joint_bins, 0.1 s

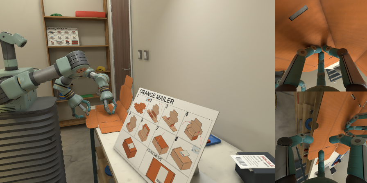R joints 112 9 -117 139 -149 96 -62, 407 -36 38, 56 0 -83, 81 -21 55, 46, tips 0 -31 133, 27 16 133, -27 16 133. L joints 95 26 -103 90 -96 60 46, 562 11 17, 13 -45 -88, 99 6 12, 6, tips 0 13 147, 6 -4 144, -11 -6 146. Torso joints 251. Base. Camera 408 -1239 451, 26 94 -23, 96 -27 -2

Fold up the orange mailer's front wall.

124 127 124 126 123 127 129 84 128 128 128 128 128 128 128 128 128 128 128 128 128 128 128 128 49 128 128 128 129 128 128 128 128 128 128 128 128 128
